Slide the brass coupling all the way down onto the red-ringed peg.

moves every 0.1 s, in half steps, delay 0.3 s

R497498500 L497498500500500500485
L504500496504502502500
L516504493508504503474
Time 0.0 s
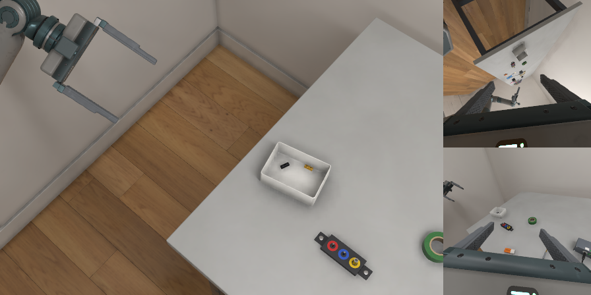C563 R584728269490545589594534493128e539755176 L447728399581543459558459570128e342750382

L537508490518506505500
L558512486528510509485
L580520480539516515500
L600526475548520518486
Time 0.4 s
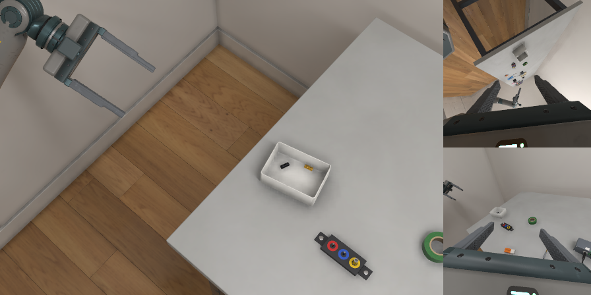C563 R584728270490545589594534493128e539755176 L450729399579546459560456567097e344749383

L611530472552524520500
R497498497 L614534472553526521485
R497496497 L614538472552528523500
L611542472550528524489
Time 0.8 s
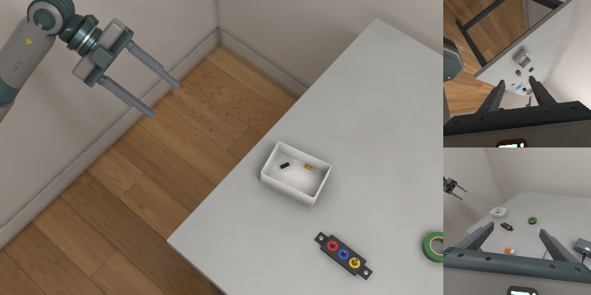C563 R584728270490545589594534493128e539755176 L466733395569563465571448547068e360743389

L611544472546530525500e639450499
L610546474544532527490
L610550474542534527500
L607552474539534527500
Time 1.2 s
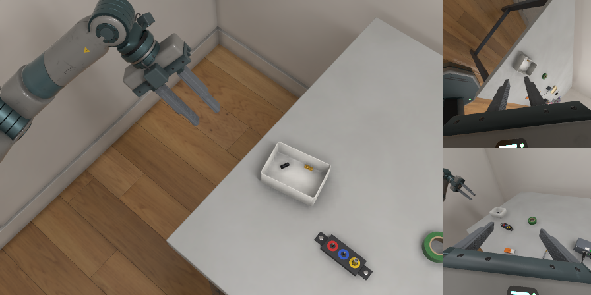C563 R584728269490545589594534493128e539755176 L487741390553581475585450518042e382734391

L605556475537534528500
L603558475535534528500
L603560475533536529500
L603562475530536529500
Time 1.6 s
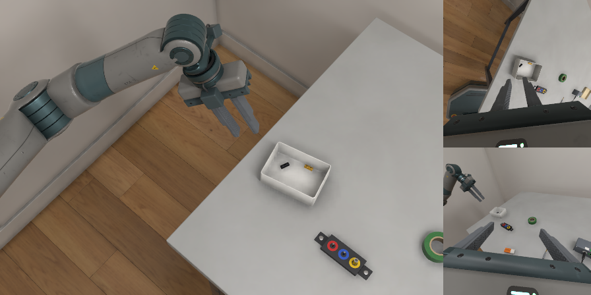C563 R584728269490545589594534493128e539755176 L506750386534593486593464488032e407724387

L596558476526534528500
L584554479522530526500
L563542485519524520500
L544530489514516515500
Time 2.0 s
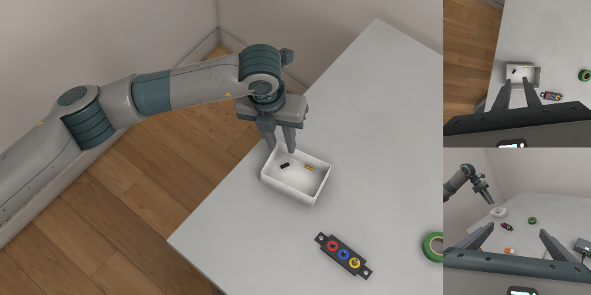C563 R584728269490545589594534493128e539755176 L525761381514599498592486463032e432713374

L524516494510510507500
L510508496
hold
hold
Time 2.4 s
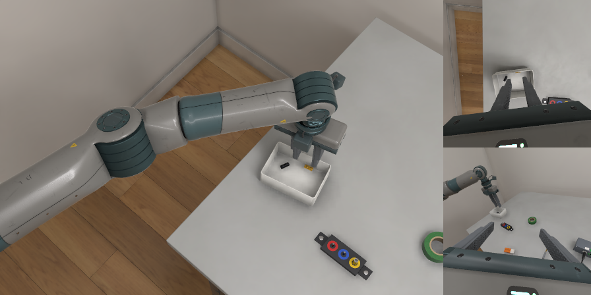C563 R584728269490545589594534493128e539755176 L534767379504600506588500452032e448707358

hold
hold
hold
hold
L494496497
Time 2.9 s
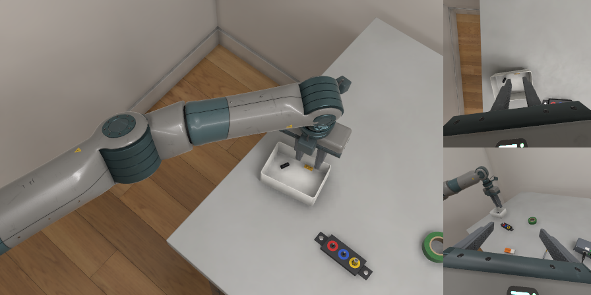C563 R584728269490545589594534493128e539755176 L535768379503600507587500451032e449707358

hold
hold
hold
L496506498
L496516501
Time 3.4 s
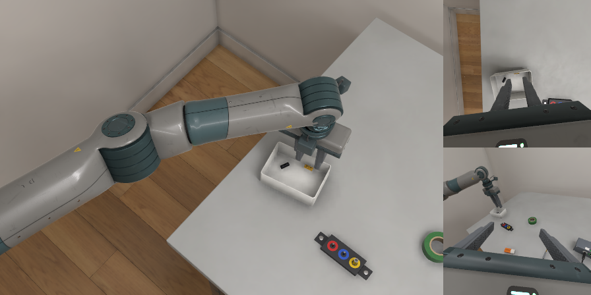C563 R584728269490545589594534494128e539755176 L535768379504600507587500451032e448707358

L496534501
L496550501
L497560500497500500500
L499560501
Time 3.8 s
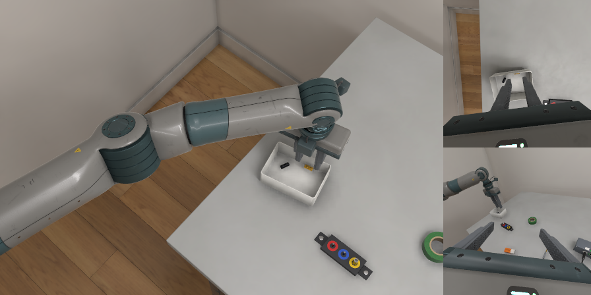C563 R584728269490545589594534494128e539755176 L535770379504600507587500451032e448709358

L499550501
L497540500
L496526498
L496514498
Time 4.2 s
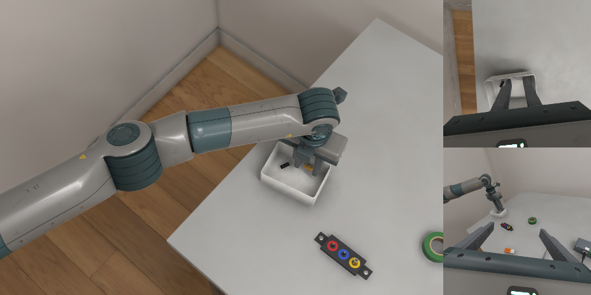C563 R584728269490545589594534493128e539755176 L535781380503600505587500451032e450713355

hold
hold
hold
L496498498500500500468
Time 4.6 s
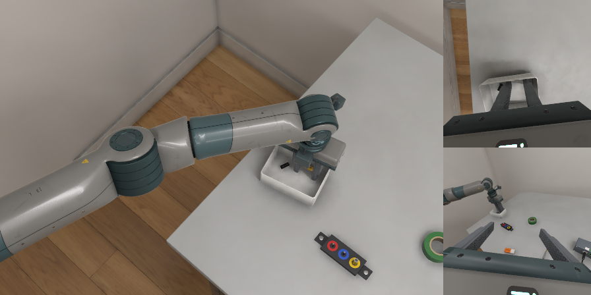C563 R584728269490545589594534493128e539755176 L535785380503600505587500451032e450715355

hold
hold
hold
hold
hold
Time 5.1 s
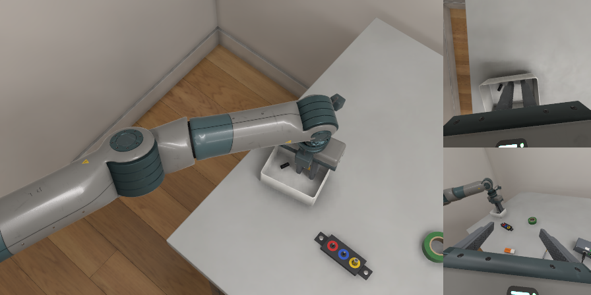C563 R584728269490545589594534494128e539755176 L535785380503600505587500451020e450715355

hold
hold
L496496498
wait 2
L493494496500498500500
L490492490501494499500
L488492478501486499500e490518510
L484492468500476500500
L483496464499472501500
L484500468500472500500
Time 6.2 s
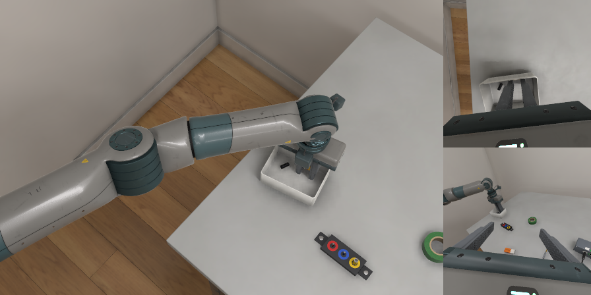C563 R584728269490545589594534494128e539755176 L534784379503600506588500453020e448716357

L488504476500480500500
L492504488
hold
L496498498500500500510
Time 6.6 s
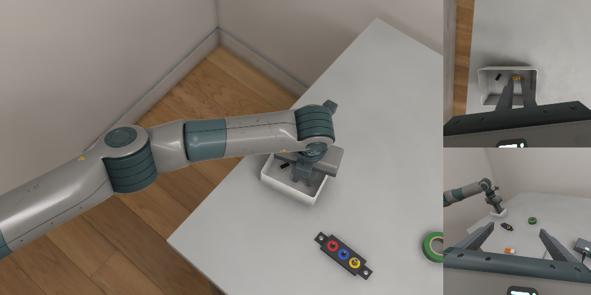C563 R584728269490545589594534494128e539755176 L532784373503600507595500468020e446720358

L496498498500500500508
hold
L497498500
hold
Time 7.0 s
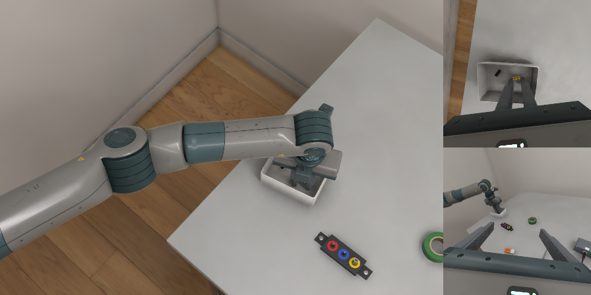C563 R584728269490545589594534494128e539755176 L532785372502600506596500470030e445720358

hold
hold
hold
L497492500
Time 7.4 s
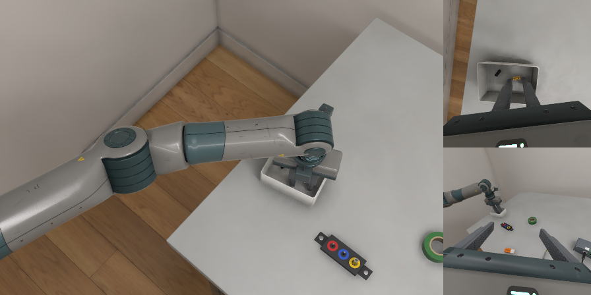C563 R584728269490545589594534494128e539755176 L532785372502600506596500471028e446720358

L497488500499498499500
L497482500497488494500
L496480501495476491500
L497484503491456484500
L499488501486442480497
L497494503481430477500
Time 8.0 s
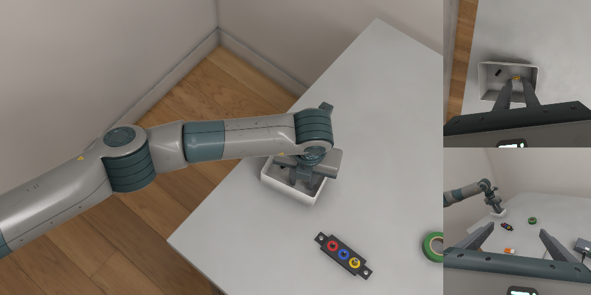C563 R584728269490545589594534494128e539755176 L532783373503600506597498474028e444720360

L497494503478426477500e457548524
L498494504475424477500
L498496504472426479500
L498496504470426479500
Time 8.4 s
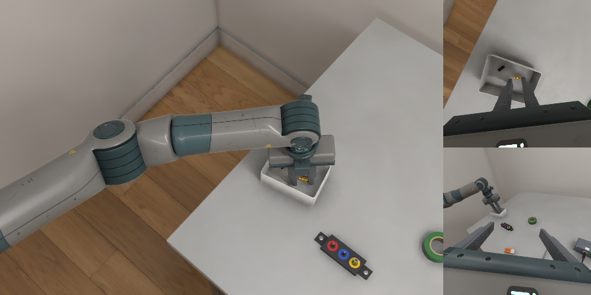C563 R584728269490545589594534494128e539755176 L532781373514599500598486510025e437726366

L500496503468426481500
L497496503464426482500e463556502
L499496501462428483500
L498496504461432485500
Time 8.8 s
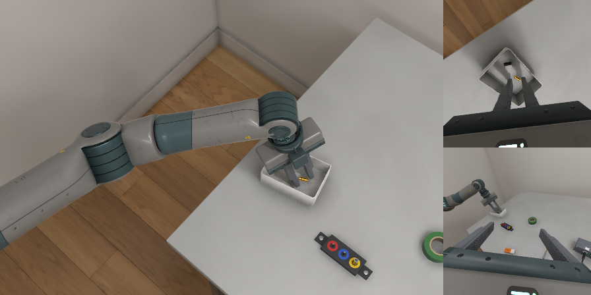C563 R584728269490545589594534494128e539755176 L532781374528596494581480555025e429735369

L498496504462438486500
L498496504469452491500
L497498503478466494500
L497498500487480495500
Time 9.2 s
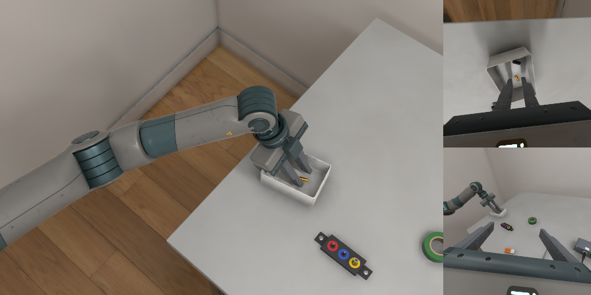C563 R584728269490545589594534494128e539755176 L532780375541590487549490587025e423744368

L499498499
hold
hold
hold
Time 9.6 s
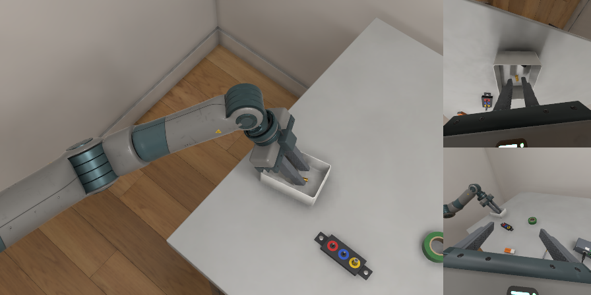C563 R584728269490545589594534494128e539755176 L532780375548587485530500595025e421748368

hold
hold
L500498500
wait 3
L496500498500500497500
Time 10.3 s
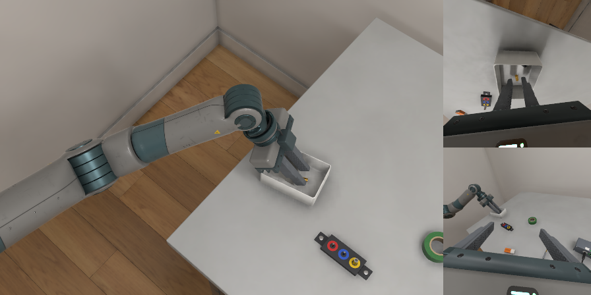C563 R584728269490545589594534493128e539755176 L533780375548586485529500596025e421748367

L496504498499500496500
L496510498499500496500
L497512500499500496500
L497512500
L497508500
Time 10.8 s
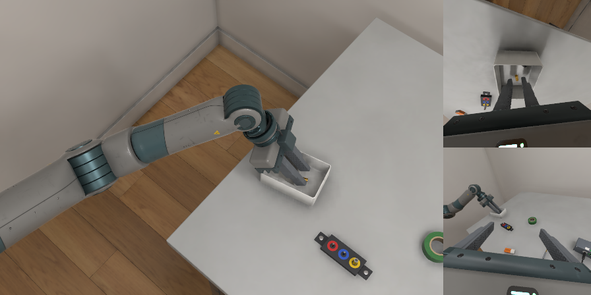C563 R584728269490545589594534494128e539755176 L533781375549586485529500596025e420749367

L497504500
hold
hold
L497498500500500500475
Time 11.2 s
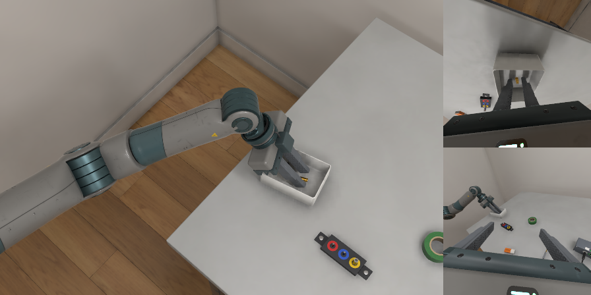C563 R584728269490545589594534494128e539755176 L533783375550585484530500596025e419750367

hold
hold
hold
hold
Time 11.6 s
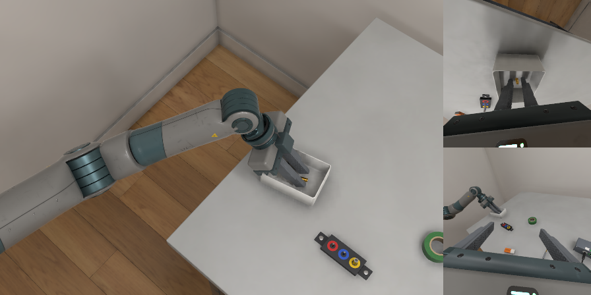C563 R584728269490545589594534494128e539755176 L532784375550585484530500596008e419750367

hold
L494488500
L492476500
L486456502e501490507
L483440502501502499500
L483432499506508495500
L486434494513518493500
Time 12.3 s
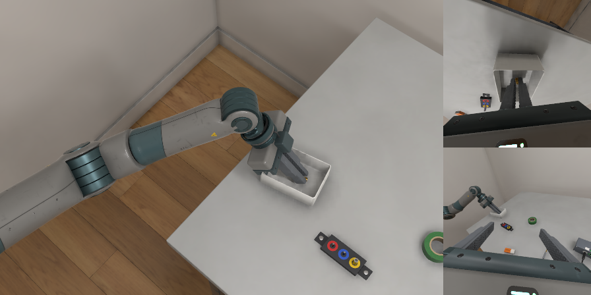C563 R584728269490545589594534494128e539755176 L532781375550585484529500596008e419750368

L494448481523536487500
L502460470535552481500
L510474464543564476500
L513482458549570473500e486504505
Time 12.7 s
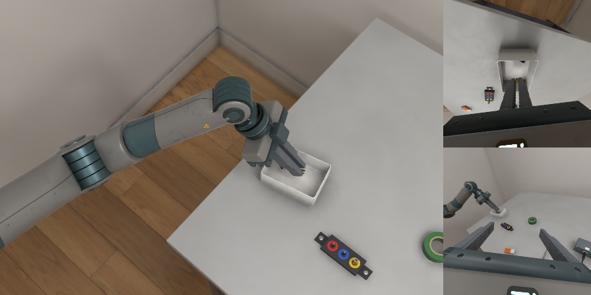C563 R584728269490545589594534494128e539755176 L530771375552584485536494593008e417747371

L514490454553574472500e486508502
L514494454556574472500e487508504
L516496455559572472500
L516496455560570471500
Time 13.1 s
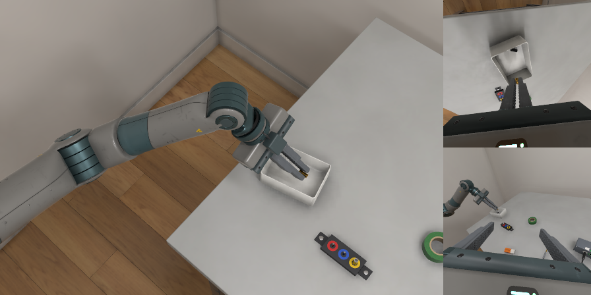C563 R584727269490545589594534494128e539755176 L532766369558580486564465568008e414747373

L517496454562570472500
L516500455563568474500
L516502455566566474500
L514506454566564474500
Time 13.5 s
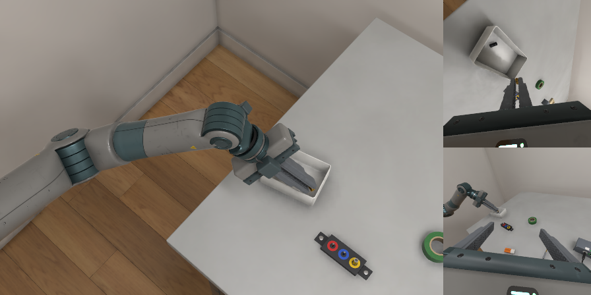C563 R584728269490545589594534494128e539755176 L535766361566574488575437519008e411747374

L516508452569564474500
L516510455569562474500e496496504
L516510455572560474500e497496503
L516512455573558475500
